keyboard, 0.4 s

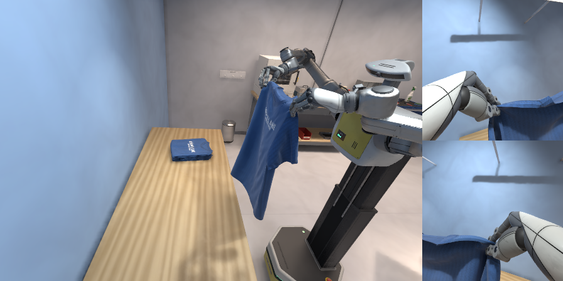R 297 226 991, -38 70 -60, -86 -51 -5, 0, tips 17 43 135, 25 55 136, 3 51 135, -11 49 131. L 319 225 654, -45 71 54, 86 50 6, 0, tips 17 -41 135, 25 -53 135, 6 -53 136, -11 -51 132. Base. Camera 963, 4 50 86, 100 -7 0

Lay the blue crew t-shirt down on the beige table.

R> d16 f25 w14 i2 e1 l2 L> d15 f25 w15 k2 q1 l2
